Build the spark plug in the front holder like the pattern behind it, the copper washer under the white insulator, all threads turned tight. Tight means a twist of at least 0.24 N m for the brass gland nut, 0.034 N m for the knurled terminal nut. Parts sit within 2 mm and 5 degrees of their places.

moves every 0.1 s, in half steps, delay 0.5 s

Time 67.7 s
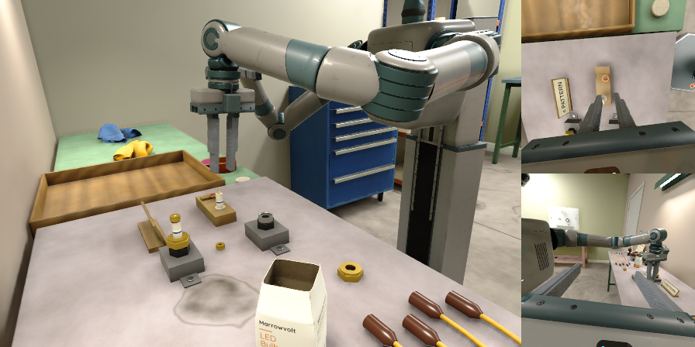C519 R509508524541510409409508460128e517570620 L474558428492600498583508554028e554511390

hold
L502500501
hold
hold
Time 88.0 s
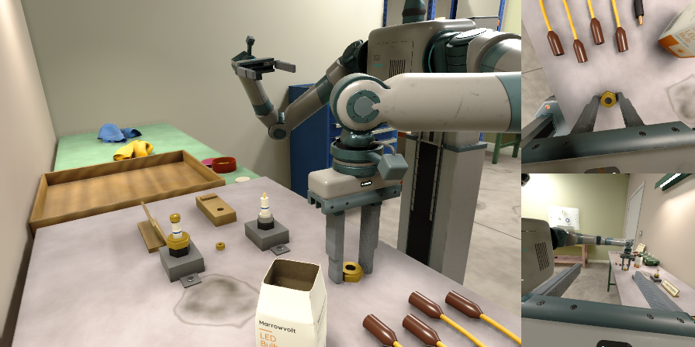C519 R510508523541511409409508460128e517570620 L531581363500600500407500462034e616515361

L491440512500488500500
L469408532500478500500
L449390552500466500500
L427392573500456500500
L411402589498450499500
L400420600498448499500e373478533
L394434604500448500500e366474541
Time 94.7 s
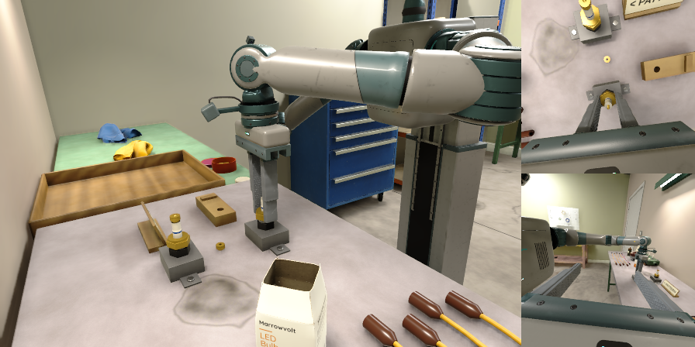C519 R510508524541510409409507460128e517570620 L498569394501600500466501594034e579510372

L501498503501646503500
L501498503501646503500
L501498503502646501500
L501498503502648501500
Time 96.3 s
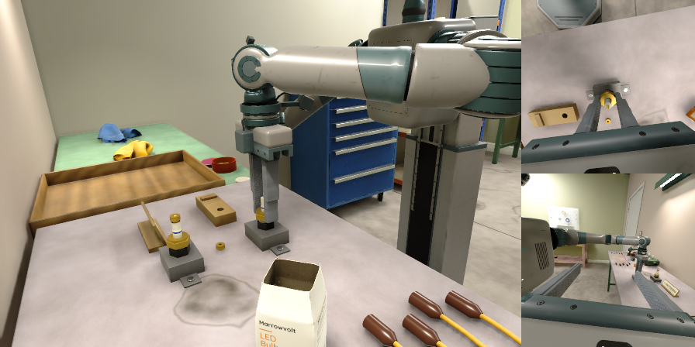C519 R510508524541510409409508460128e517570620 L498569394500600500537500407034e580508372

hold
hold
hold
L501498503500496500513
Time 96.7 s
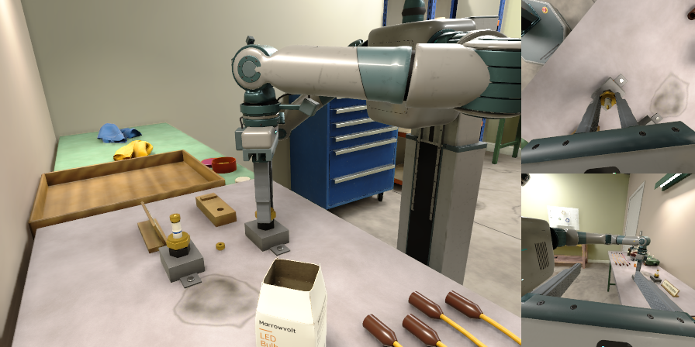C519 R510508524541510409409508460128e517570620 L498569394500600500485500401034e580508372

L502498501500488500500
L502498501500450500500
L502498501500408500500
L502498501500374500500e495500502
L502498501500358500500
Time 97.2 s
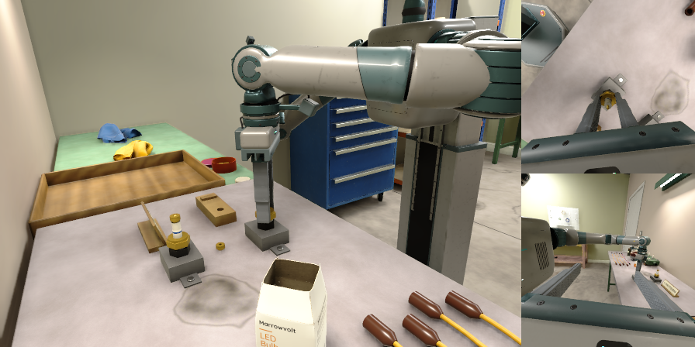C519 R510508523541510409409507460128e517570620 L498569394500600500482500402034e580508372

L501498503503352499500
L501496503502350501500
L501498503502350501500
L502498501500350500500
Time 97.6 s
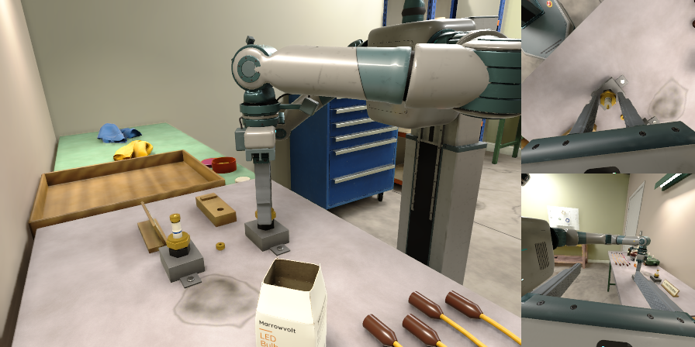C519 R509508524541510409409508460128e517570620 L498569394500600500502500400047e580508372

L502498501501350498500
L502498501501350498500e492498504
L502498501501350498500
L502498501500350500500
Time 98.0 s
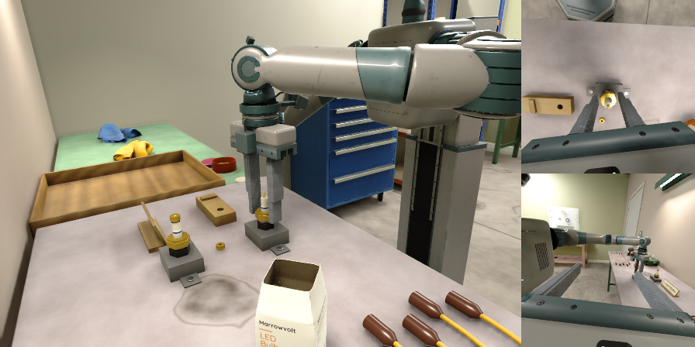C519 R510508524541510409409508460128e517570620 L498569394500600500571500429047e580508372

L502498501500350500500
L502498501500348500500
L502498501500348500500
L501498503500348500500
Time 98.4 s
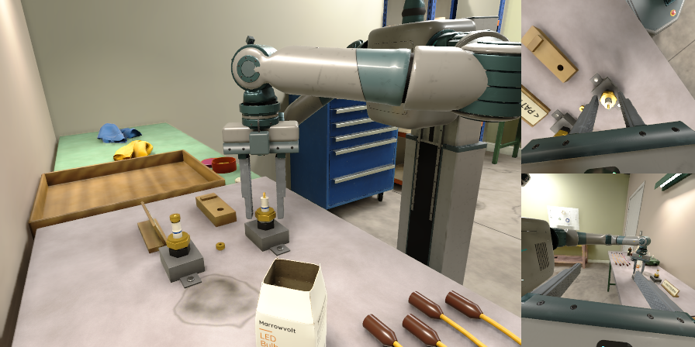C519 R510508524541510409409507460128e517570620 L498569394500600500600500501047e579509372

L501498503500350500500
L501498503500350500500
L502498501500350500500
L502498501500350500500
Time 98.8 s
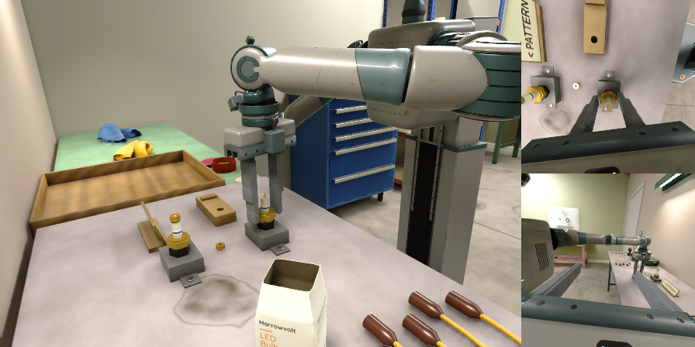C519 R510508524541510409409508460128e517570620 L498569394500600500569500573047e579509372

L502498501500350500500e495500502
L502498501500350500500
L502498501500348500500
L502496501500348500500
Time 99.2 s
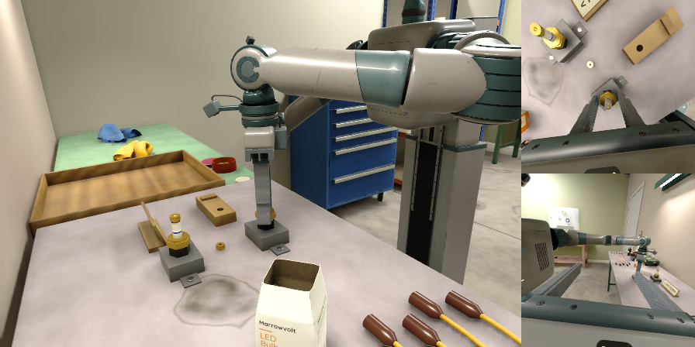C519 R510508524541510409409508460128e517570620 L498569394500600500495500600047e579510372

L502496501500348500500
L504498501500356500500
L504498501501394498500
hold
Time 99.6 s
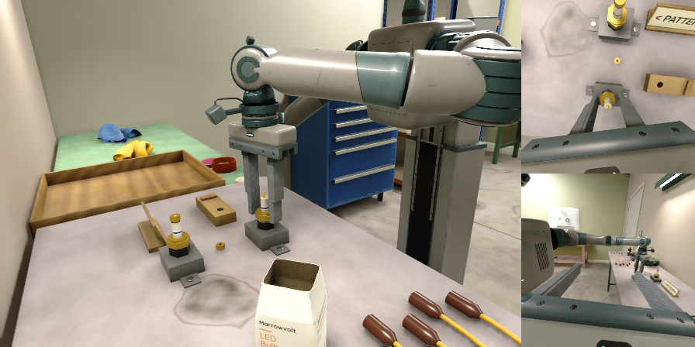C519 R510508524541510409409508460128e517570620 L498569394500600500425500566047e579510372

hold
L501498503500490500500
hold
hold
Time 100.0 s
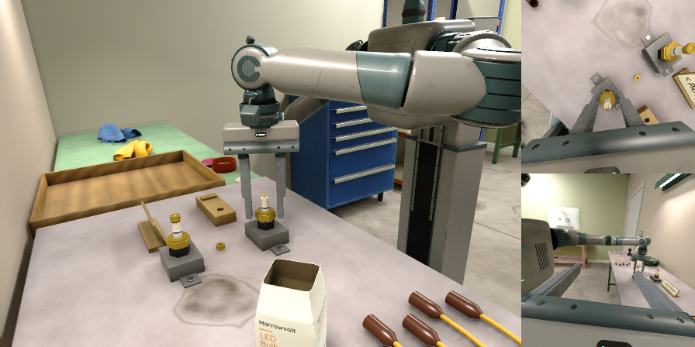C519 R510508524541510409409508460128e517570620 L498569394500600500400500493047e579511372

hold
L502498501500504500480
L502498501500514500500
L502498501499550502500
